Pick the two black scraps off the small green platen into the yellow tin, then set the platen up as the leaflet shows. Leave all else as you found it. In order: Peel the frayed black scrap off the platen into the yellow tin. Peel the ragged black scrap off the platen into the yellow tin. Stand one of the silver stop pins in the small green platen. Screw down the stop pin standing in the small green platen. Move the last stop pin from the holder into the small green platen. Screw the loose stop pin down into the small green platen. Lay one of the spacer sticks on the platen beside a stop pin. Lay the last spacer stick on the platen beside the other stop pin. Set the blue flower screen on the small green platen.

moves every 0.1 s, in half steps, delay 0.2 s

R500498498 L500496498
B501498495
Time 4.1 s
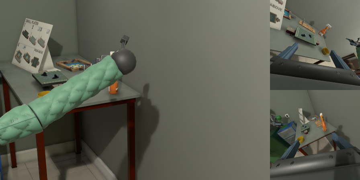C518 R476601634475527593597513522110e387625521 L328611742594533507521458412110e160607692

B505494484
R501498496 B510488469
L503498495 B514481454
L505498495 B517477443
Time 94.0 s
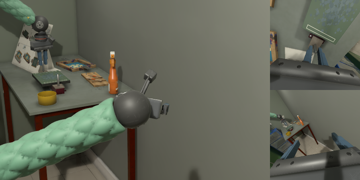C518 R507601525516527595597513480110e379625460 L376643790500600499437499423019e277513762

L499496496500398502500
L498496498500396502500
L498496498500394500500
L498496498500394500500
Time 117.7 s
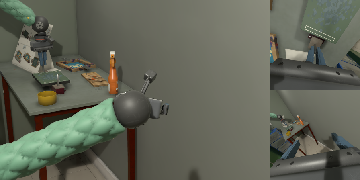C518 R507601524516527595597513480110e379625460 L376643789499600500409499458009e277514762

L498496502500604498500
L498496502500604498500
L500496502500606498500
L500496502500586500500
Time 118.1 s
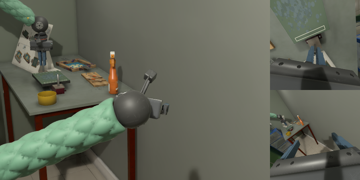C518 R507601524516527595597513480110e379625460 L376643789500600500407500537009e277513762

L500496502500558500500
L500496502500540498500
L500496502500536500500
L500496500500536500500
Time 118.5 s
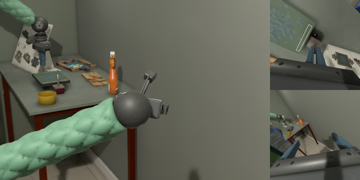C518 R507601525516527595597513480110e379625460 L376643789500600500436500577009e277514762

L500496500500534500500
L500496500500530500500
L500496500500520500500
hold
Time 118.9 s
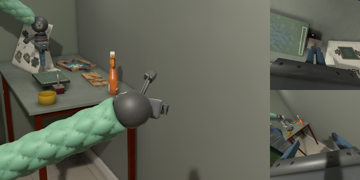C518 R507601525516527595597513480110e379625460 L376643789500600500458500591009e277513762

hold
L498496498500500500500
hold
hold
hold
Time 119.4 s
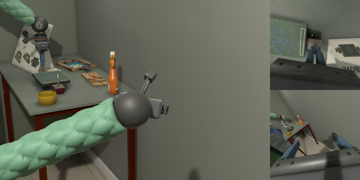C518 R507601525516527595597513480110e379625460 L376643789500600500461500592009e277513762

hold
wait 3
L500496498500456500510
L500496500500414500500
L500496500500398500500
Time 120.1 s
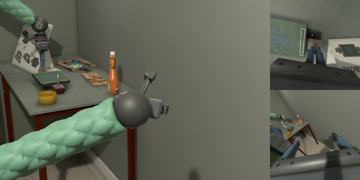C518 R507601525516527595597513480110e379625460 L376643789500600500449500586013e277513762

L500496498500396500500
L500496498500396500500
L498496498500394500500
L498496498500396500500
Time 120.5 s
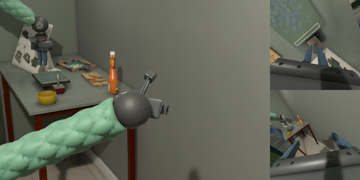C518 R507601525516527595597513480110e379625460 L376643790500600500403500525019e277514762

L498496498500394500500
L497496496500396500500
L497496496500396500500
L498496498500394500500
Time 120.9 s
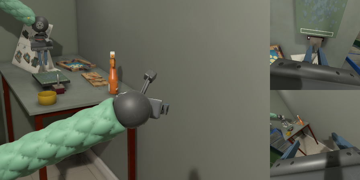C518 R507601525516527595597513480110e379625460 L376643790500600500414499449019e277514762

L498496498500394500500
L498494498500394500500
L500494498500394500500
L500496498500396500500
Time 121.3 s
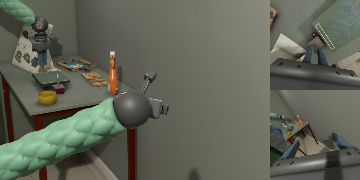C518 R507601525516527595597513480110e379625460 L376643790500600499478499402019e277513762

L498496498500394502500
L498496498500396502500
L497496496500410500500
L497496496500450500500
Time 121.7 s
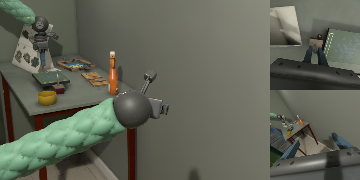C518 R507601525516527595597513480110e379625460 L376643790499600499554500416019e277514762

hold
hold
L500496498502546500481
L498496498502590498500
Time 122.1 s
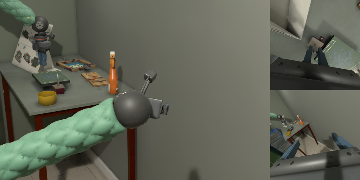C518 R507601525516527595597513480110e379625460 L376643790499600499571500430019e277514762

L498496498500604498500
L498496498500604500500
L498496498500606500500
L498496500500606500500
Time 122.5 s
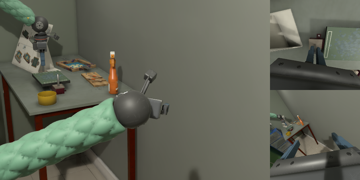C518 R507601524516527595597513480110e379625460 L376643789500600500517500401009e277513762

L498496500500606500500
L498496500500606498500
L498496500500606498500
L498496500500606498500
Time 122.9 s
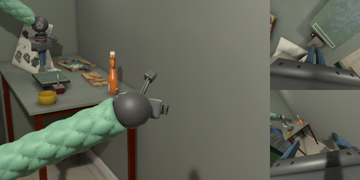C518 R507601524516527595597513480110e379625460 L376643789499600500433499426009e277514762

L498496500500604498500
L500496500500606498500
L500496500500606498500
L500496500500606498500
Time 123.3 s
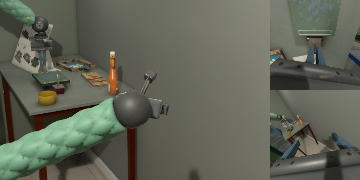C518 R507601524516527595597513480110e379625460 L376643789499600500401499487009e277514762

L498496500500604498500
L498496500500604498500
L500496500500606498500
L500496500500584498500
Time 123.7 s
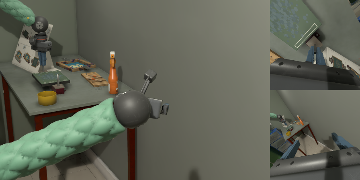C518 R507601525516527595597513480110e379625460 L376643789499600500429500570009e277514762

L500496500500542498500
L500496500500512500500
hold
hold
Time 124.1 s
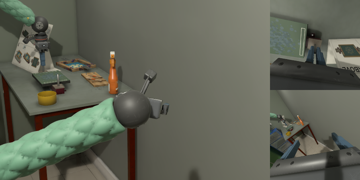C518 R507601525516527595597513480110e379625460 L376643789499600500460500592009e277514762

L498496498500500500500
hold
hold
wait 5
L500496498500454500510
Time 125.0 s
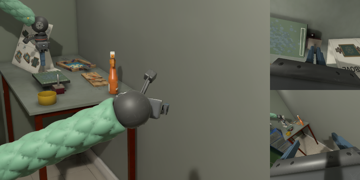C518 R507601525516527595597513480110e379625460 L376643789499600500461500592009e277514762

L500496500500408500500
L500496500500390500500
L498496498500390500500
L497496496500392500500
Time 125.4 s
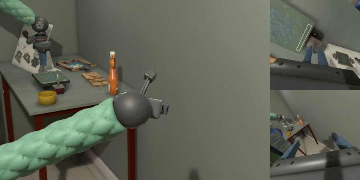C518 R507601525516527595597513480110e379625460 L376644790499600500418500557019e277514762

L497496496500390500500
L498496498500392500500
L498494498500394500500
L500496498500420500500
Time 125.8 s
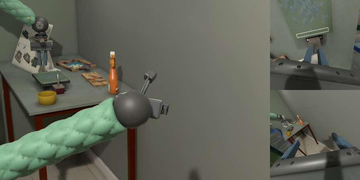C518 R507601525516527595597513480110e379625460 L376644790499600500402499479019e277514762

L500496498500464500500
hold
hold
L498496498500508500481
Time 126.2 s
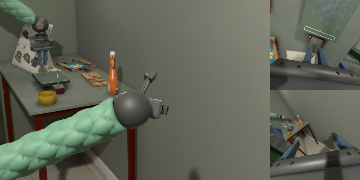C518 R507601525516527595597513480110e379625460 L376643790500600499416499445019e277514762

L498496498500546500500
L497496496502586498500
L497496496502606498500
L500496498500610500500
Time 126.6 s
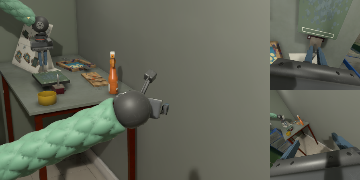C518 R507601525516527595597513480110e379625460 L376643790500600500403500476009e277514762

L500496498500610500500
L500496498500608498500
L498496498500586498500
L498496498500558498500
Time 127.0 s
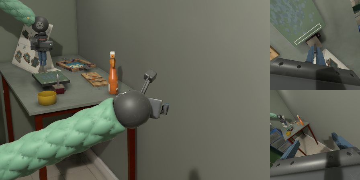C518 R507601525516527595597513480110e379625460 L376643790499600500417500555009e277514762

L498496498500542498500
L500496498500536498500
L500496498500536498500
L500496498500534498500
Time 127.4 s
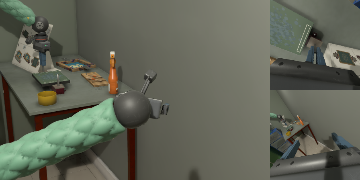C518 R507601524516527595597513480110e379625460 L376644790499600500440500580009e277514762

L498496498500528498500
L498496498500516498500
hold
hold
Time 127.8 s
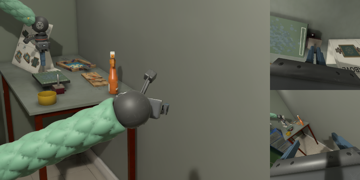C518 R507601525516527595597513480110e379625460 L376644790499600500460500592009e277514762

L498496498500454498510
L498496498500408500509
L498496498500394500500
L500496498500394498500
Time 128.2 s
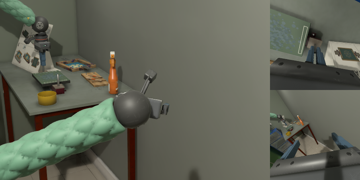C518 R507601525516527595597513480110e379625460 L376644790499600500432500574019e277514762

L500494498500392500500
L498494498500394500500
L498496498500414500500
L497496496500456500500
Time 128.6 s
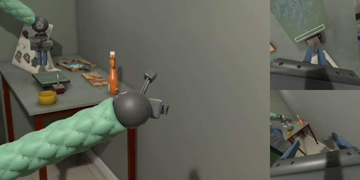C518 R507601525516527595597513480110e379625460 L376643790500600499400500502018e277514762

L499496496
hold
L498496498500500500500
L498496498500520500482
L498496498502562500500
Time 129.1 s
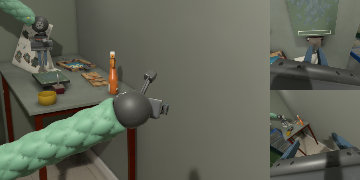C518 R507601525516527595597513480110e379625460 L376643790500600499402499482018e277514762

L500496498502596498500
L498496498500606498500
L500496498500600500500
L500496498500578500500
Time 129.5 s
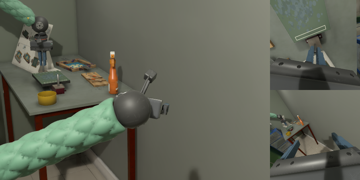C518 R507601525516527595597513480110e379625460 L376644790500600500406500533009e277514762

L498496498500488500500
hold
hold
hold
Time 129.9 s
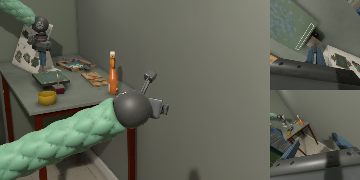C518 R507601525516527595597513480110e379625460 L376644790499600500416500555009e277514762

hold
L498496498500524500500
L498496498500550500500
L498496498500560500500
L498496498500556500500
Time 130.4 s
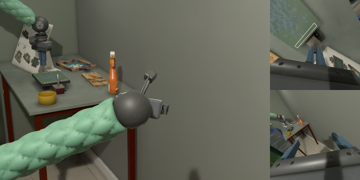C518 R507601525516527595597513480110e379625460 L376644790499600500423500564009e277514762

L497496496500536500500
hold
hold
L498496498500504498515
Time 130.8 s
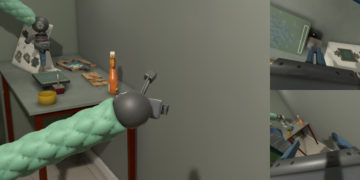C518 R507601525516527595597513480110e379625460 L376644790499600500447500585009e277514762

hold
hold
L498496498500500500500
L498494498
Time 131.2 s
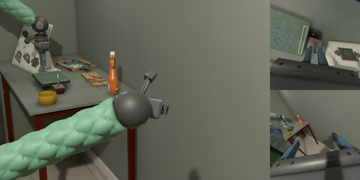C518 R507601525516527595597513480110e379625460 L376644790500600499448500586024e277514762

L497482496
L499466496
L500444492500498500500
L503430481500490502500
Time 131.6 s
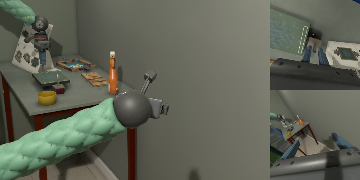C518 R507601525516527595597513480110e379625460 L376641790499600499448500585024e277511762

L519448452495464507500
L542476423490438510500
L568496430486424511500
L587504455483420509500
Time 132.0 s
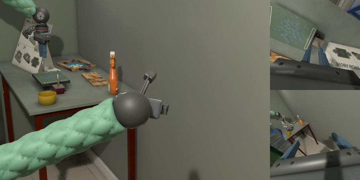C518 R507601524516527595597513480110e379625460 L381631779496600495427500569024e277509762

L594506468483418507500
L593502474483418505500
L596496478482416501500
L596496480481418497500
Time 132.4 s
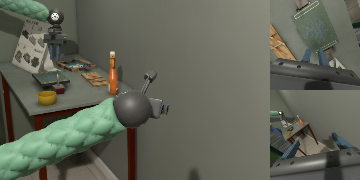C518 R507601525516527595597513480110e379625460 L401632772497598479401500513024e284539760

L600498481480416494500
L603500485482416493500
L612502489486418490500
L610508491488426488500
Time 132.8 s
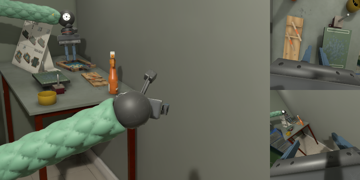C518 R507601524516527595597513480110e379625460 L424632768516594469412500452024e293556756

L588524492492446489500
L560538495497468493500
L532538496499484496500
L512528498
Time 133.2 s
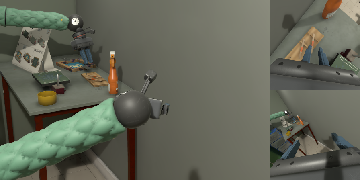C518 R507601525516527595597513480110e379625460 L443638767534590473440499420024e303568751

L498514500
hold
hold
hold
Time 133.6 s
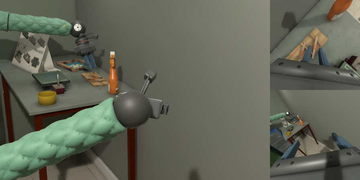C518 R507601525516527595597513480110e378625460 L445643767535590474442500419024e304571750

L501506496
L502518491502500500500
L504530489
L504534491502498502500
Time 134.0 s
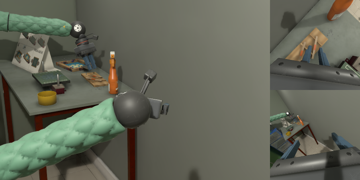C518 R507601524516527595597513480110e379625460 L446645766535590475441500419024e305572749

L505532493
L503526493
L501522496
L499516496
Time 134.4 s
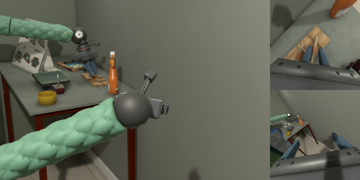C518 R507601525516527595597513480110e379625460 L447653765535590475442500418024e307576747

L499508496
hold
hold
hold
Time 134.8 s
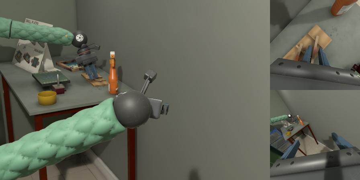C518 R507601525516527595597513480110e379625460 L447656764535590476442500418024e308577746

L498496498500500500483
hold
hold
hold
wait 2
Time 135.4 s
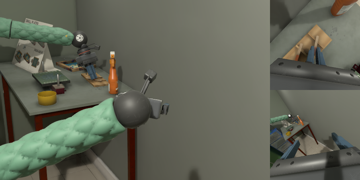C518 R507601525516527595597513480110e379625460 L447656764535590475442500418008e308577746

L500496498500500500497
hold
L498488498
L498472498
L498448498502498500500
L498424498500496500500
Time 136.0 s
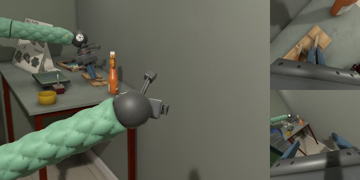C518 R507601525516527595597513480110e379625460 L447653764535590475442500418008e308576747

L484410491500482500500
L461410475500460500500e440448526
L436430463500446500500
L422464454500442498500
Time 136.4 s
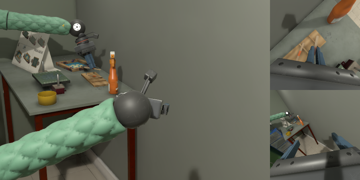C518 R507601525516527595597513480110e379625460 L443636762538591482456501410008e298565753

L417488450498440498500
L421498450498442498500
L424498451498444500500
L422500452498448500500
